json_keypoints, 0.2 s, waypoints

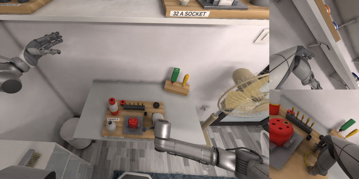R 486 -78 39, 0 0 -100, 100 3 0, 34, tips 13 16 134, 16 84 135, 7 47 80, -11 44 71. L 584 396 541, 43 -90 10, -90 -43 -3, 104, tips 9 10 133, 25 -112 135, 7 -113 135, -11 -113 131. Camera 131 11 818, 64 7 -77, 11 -99 0
{"right": {"points": [485.8, -78.4, 159.5, 459.0, -79.3, 39.5, 512.8, -77.7, 39.5], "thumb": [12.9, 15.6, 133.9], "index": [16.4, 84.0, 134.9], "middle": [6.9, 47.3, 79.6], "ring": [-11.1, 43.5, 70.8]}, "left": {"points": [532.1, 503.9, 528.7, 527.8, 369.3, 538.7, 639.2, 423.0, 542.7], "thumb": [8.8, 9.9, 133.1], "index": [24.9, -112.5, 134.8], "middle": [6.5, -112.5, 135.3], "ring": [-11.4, -113.2, 131.3]}}

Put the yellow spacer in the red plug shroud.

{"right": {"points": [485.7, -78.6, 158.3, 470.3, -79.3, 38.3, 501.1, -78.4, 38.3], "thumb": [13.9, 31.6, 131.9], "index": [18.4, 68.0, 132.9], "middle": [6.9, 47.3, 75.6], "ring": [-11.1, 43.5, 68.4]}, "left": {"points": [532.3, 503.9, 528.7, 528.1, 369.3, 538.6, 639.5, 422.9, 542.7]}}
